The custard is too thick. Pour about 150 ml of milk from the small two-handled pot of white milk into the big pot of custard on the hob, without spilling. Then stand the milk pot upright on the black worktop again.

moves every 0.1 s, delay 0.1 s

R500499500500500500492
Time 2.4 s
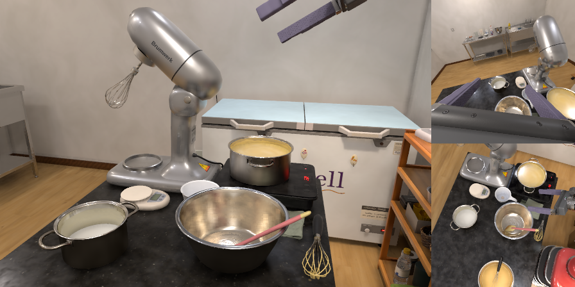C520 R523497416417551525544529585128

R496502500500499500500
R490507499501498500484
R479515498503496499500
R469522497505494498485
R461529497505492498500
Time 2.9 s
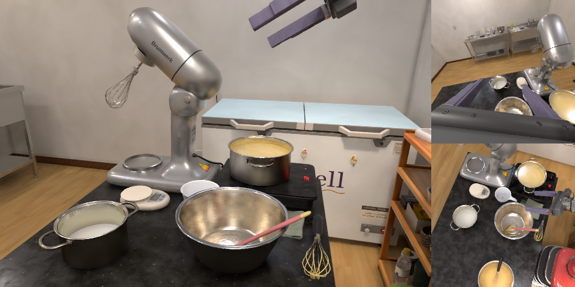C520 R515503415417551523540525588104

R458532496505492499492
R457533496506491499500
R457533496506491499492
R457534497506491499500
R458534496506491499492
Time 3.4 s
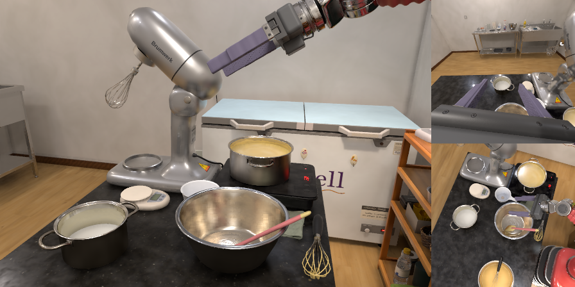C520 R495519413416551516527516595088

R459534496506491498500
R459535496506491498492
R459536496505491497500
R460536496505491495492
R461537496505491494500
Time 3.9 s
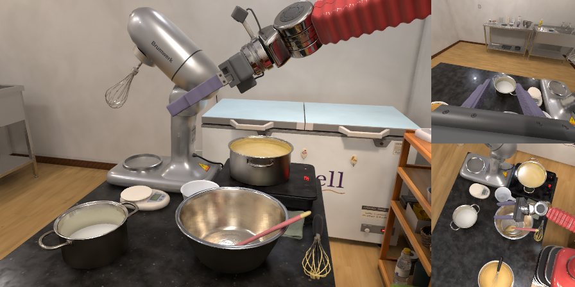C520 R473538411416554507512505599068

R462538496505491493492
R463539497505491492500
R463539496505491491494
R464540496506490490500
R466542496506490489500
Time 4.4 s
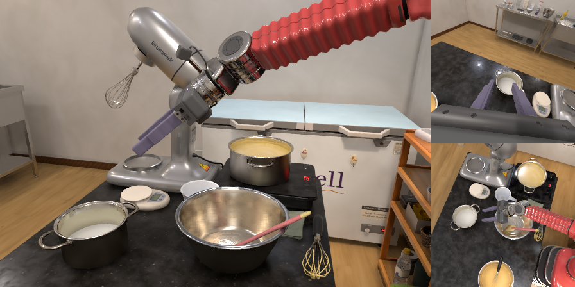C520 R453559409425566500495495600050

R468543497505490489500
R469544496505490488500
R472545497505490488500
R473547497505489489500
R477547497505489489500
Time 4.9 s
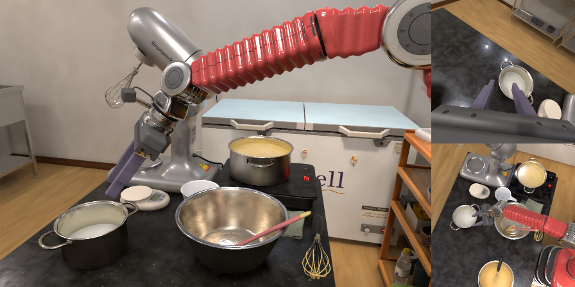C520 R437583407442581494475488596050

R480546497505490489500
R485537497504492491500
R491527499503494494500
R496514499502496497500
hold
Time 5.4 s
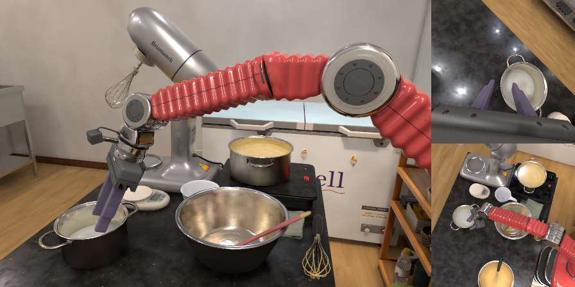C520 R429603406457590493458487590050

hold
hold
hold
hold
hold
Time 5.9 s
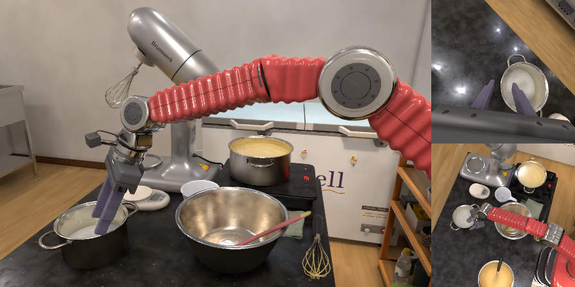C520 R429604406457590493457487590050

R501497500
hold
hold
hold
R498505500
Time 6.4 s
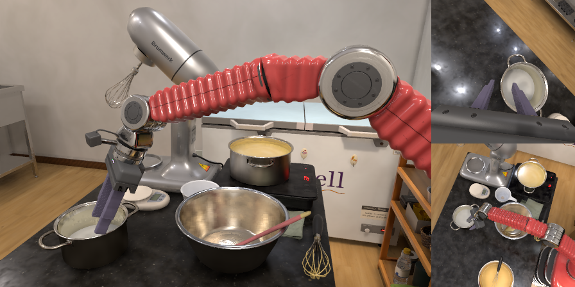C520 R429603406457590493458487590050

R496514500
R491526499
R487532498500501500500
R485534498
R487529499
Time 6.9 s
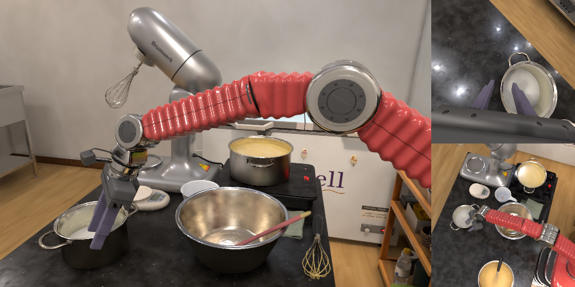C520 R424617405457590493458487590050

R490522499
R493514499
R497506499
hold
R500498500
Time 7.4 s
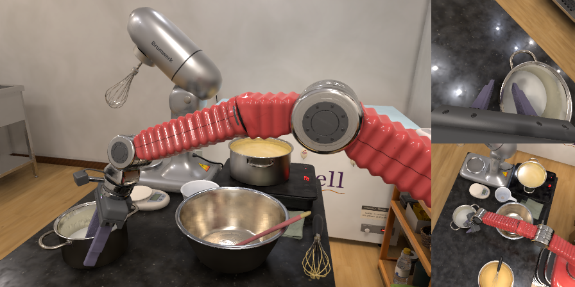C520 R421624405457590493458487590050

R500498500500500500460
R500499500500500500460
R501498500500500500460
hold
hold
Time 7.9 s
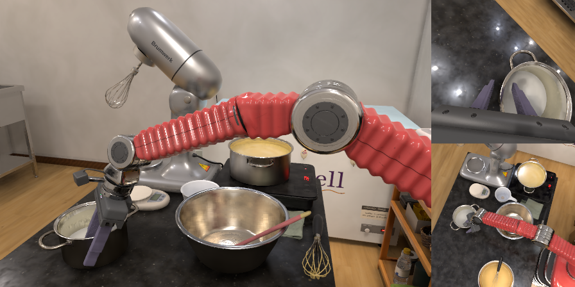C520 R420624405457590493458487590042

R500499500500500500460
R500499500500500501467
hold
R501498500500500500500
hold
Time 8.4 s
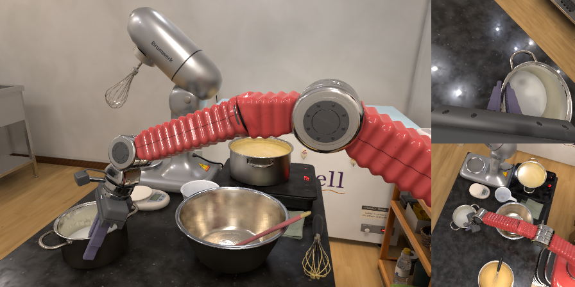C520 R420624405456590493459487590010

hold
R500494500
R500490500
R500482500
R499476502
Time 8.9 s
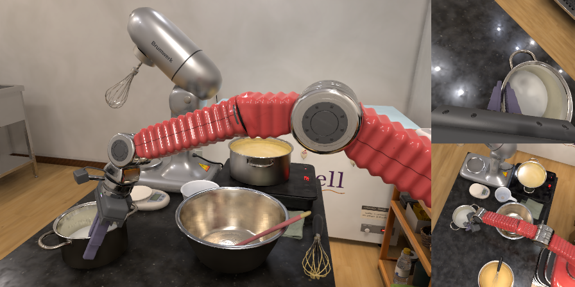C520 R421622404458590491458490590010

R499473501
R500472501
R501475501
R501482502
hold
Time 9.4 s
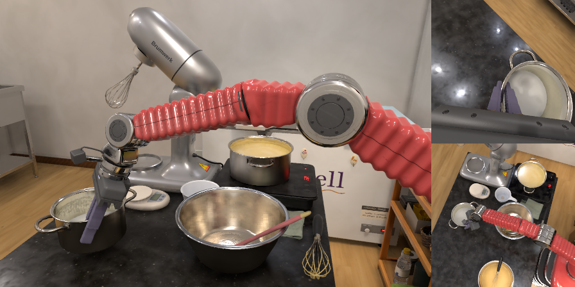C520 R421612405457590491458489590010

R500494501
R500495501503500501500
hold
R500496500504500502500
hold
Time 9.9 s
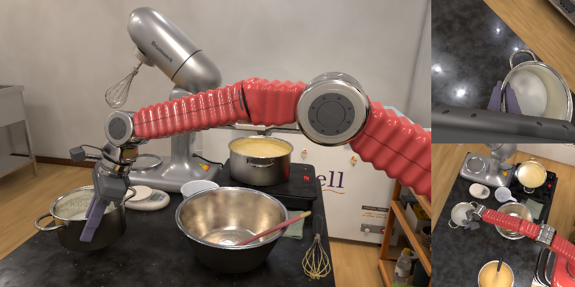C520 R420611405457590492458488590010

hold
R501492501
R501487501
R501477501
R502469501
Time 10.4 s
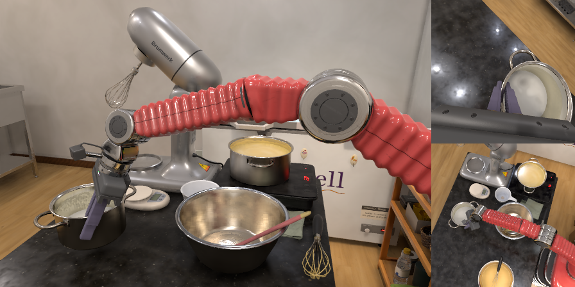C520 R421609404457590493458487590010

R504458502503501501500
R506451504503502501500
R510445505503504501500
R515444507502506501500
R523447511502508501500
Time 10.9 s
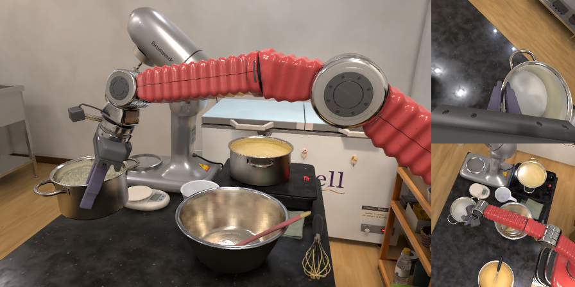C520 R425585406457590496464487592010

R530453514502510501500
R538462516501512500500
R544468518500513500500
R549476521499514500500
R552480522498514500500
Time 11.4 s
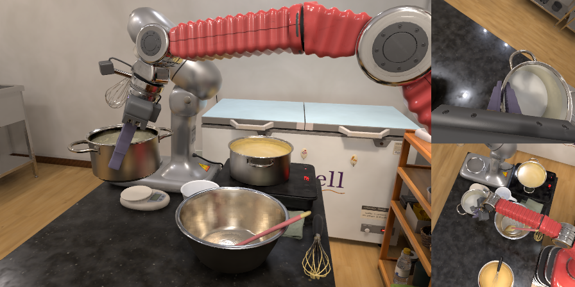C520 R442568414457590502483489598010

R554485522497513500500
R554486523497513500500
R554488523496513499500
R552489524495512500500
R551490527494511500500
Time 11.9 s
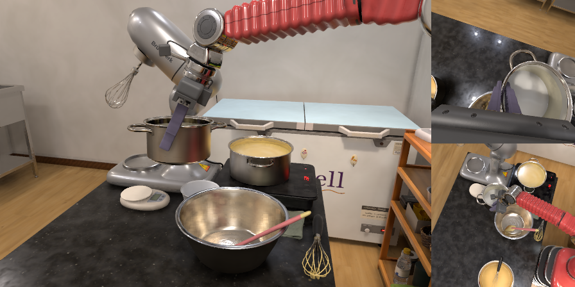C520 R472562427457590503509502600010

R550490529494511500500
R548491531494510501500
R546491534493509502500
R544491538492508502500
R541492540491508501500
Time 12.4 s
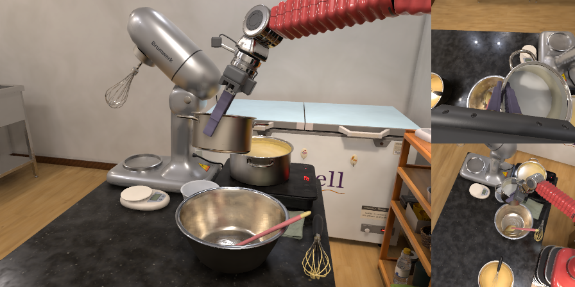C520 R494559442454589496525517595010

R537493540492507502500
R533493539492506503500
R528493536493504503500
R523495532494503502500
R516495525496502501500
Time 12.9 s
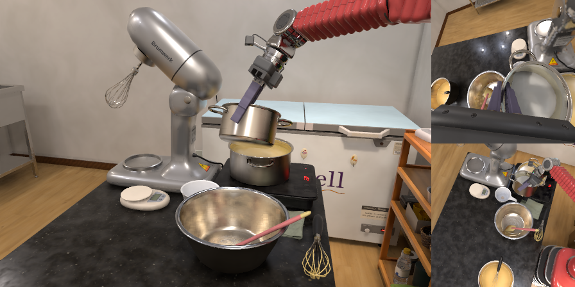C520 R511557463447583484533538586010

R512496518497502501500
R507496510
R504497505
R502496502501500499500
hold
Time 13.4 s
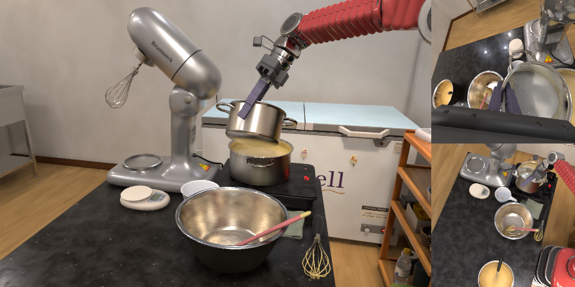C520 R514557468446582480534542584010

hold
R501496501502500498500
hold
hold
hold
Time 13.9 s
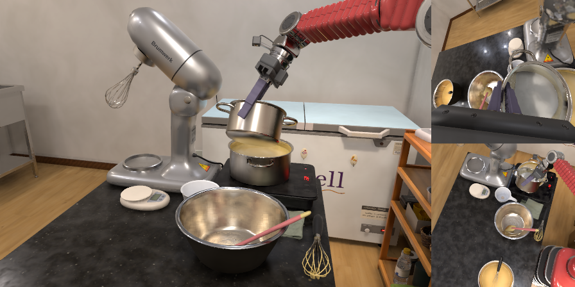C520 R514556468447582480534542584010

hold
hold
R502498501501500499500
hold
hold
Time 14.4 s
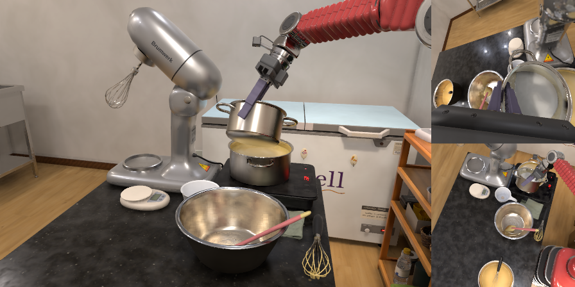C520 R515557468447582480534543584010

hold
hold
hold
hold
hold
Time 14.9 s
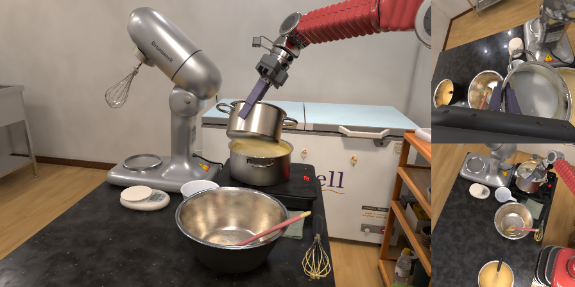C520 R515557468447582480534543584010

hold
hold
hold
hold
hold
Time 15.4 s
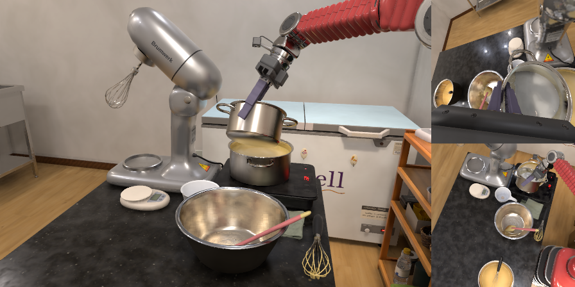C520 R515557468447582480534543584010

hold
hold
hold
hold
hold
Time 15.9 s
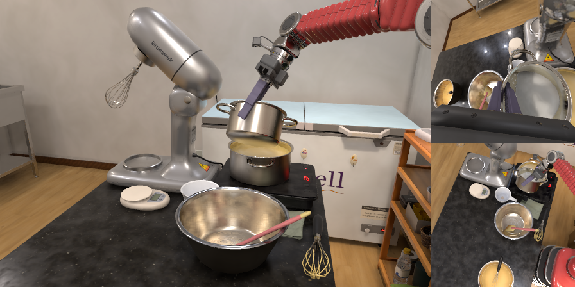C520 R515557468447582480534543584010

hold
hold
hold
hold
hold
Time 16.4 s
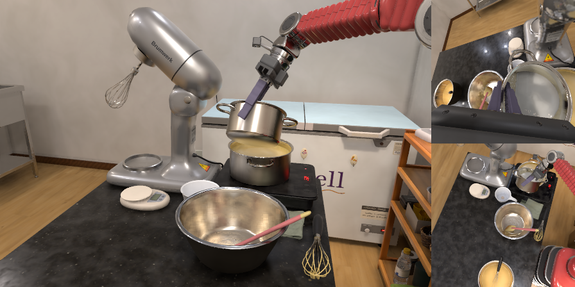C520 R515557468447582480534543584010

hold
hold
hold
hold
hold
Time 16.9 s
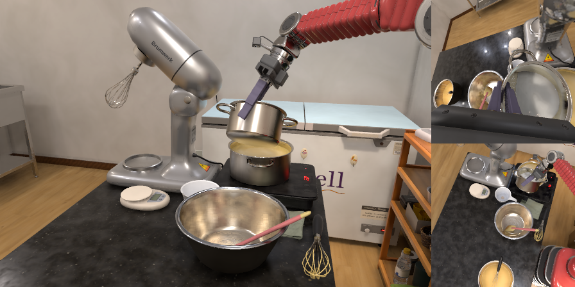C520 R515557468447582480534543584010

hold
hold
hold
hold
hold
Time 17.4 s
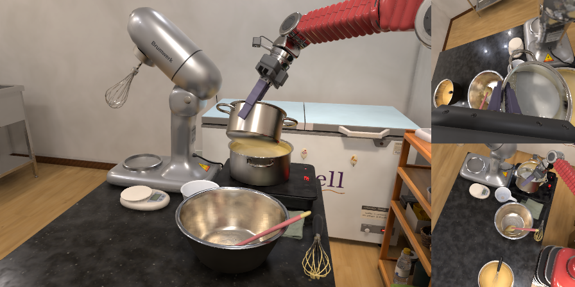C520 R515557468447582480534543584010

hold
hold
hold
hold
hold
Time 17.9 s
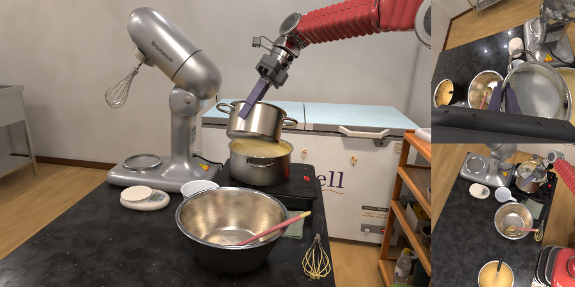C520 R515557468447582480534543584010

hold
hold
hold
hold
hold
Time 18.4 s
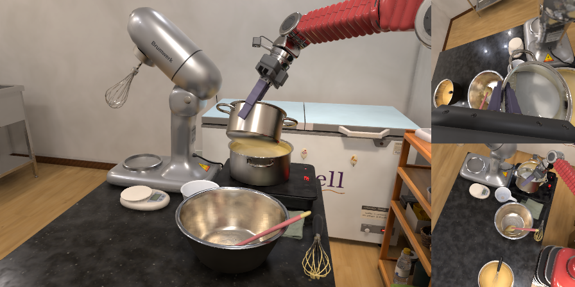C520 R515557468447582480534543584010

hold
hold
hold
hold
hold
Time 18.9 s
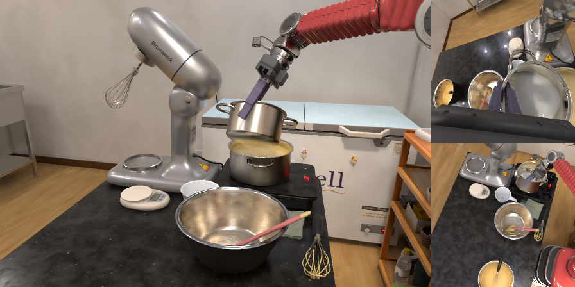C520 R515557468447582480534543584010

hold
hold
hold
hold
hold
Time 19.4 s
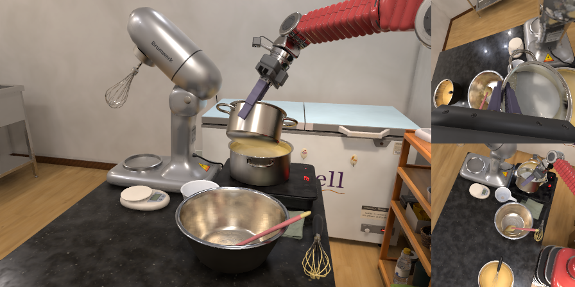C520 R515557468447582480534543584010

hold
hold
hold
hold
hold
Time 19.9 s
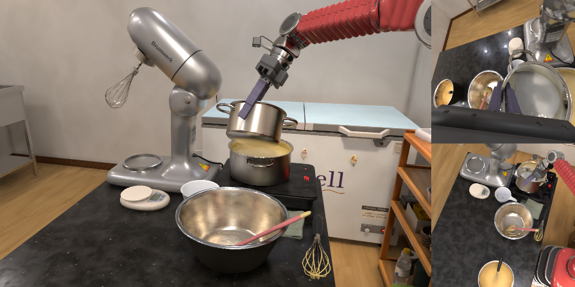C520 R515557468447582480534543584010

hold
hold
hold
hold
hold
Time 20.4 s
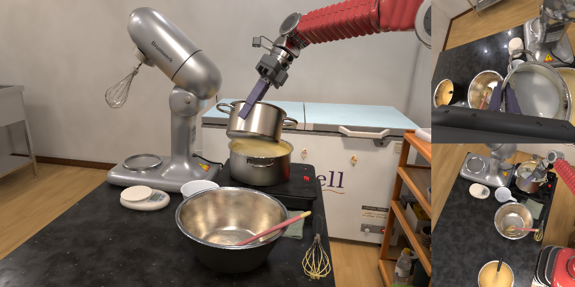C520 R515557468447582480534543584010

hold
hold
hold
hold
hold
